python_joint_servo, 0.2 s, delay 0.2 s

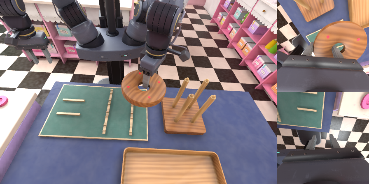R joints -10 5 -23 117 -21 56 -1, 350 -317 202, 0 1 -100, 0 -100 -1, 45. L joints 4 44 35 72 -41 82 85, 550 121 239, 0 -2 -100, 77 -64 1, 60. Torso joints 510. Camera 888 -5 610, -60 15 -79, 17 98 6
right.servo_j([-0.183, 0.083, -0.408, 2.035, -0.367, 0.980, -0.026])
right.gripper.move(0.045)
left.servo_j([0.072, 0.764, 0.603, 1.254, -0.713, 1.428, 1.482])
left.gripper.move(0.060)
torso.move(0.510)

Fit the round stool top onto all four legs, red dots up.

right.servo_j([-0.183, 0.083, -0.408, 2.035, -0.368, 0.978, -0.025])
left.servo_j([0.207, 0.648, 0.547, 1.159, -0.659, 1.523, 1.487])
left.gripper.move(0.050)
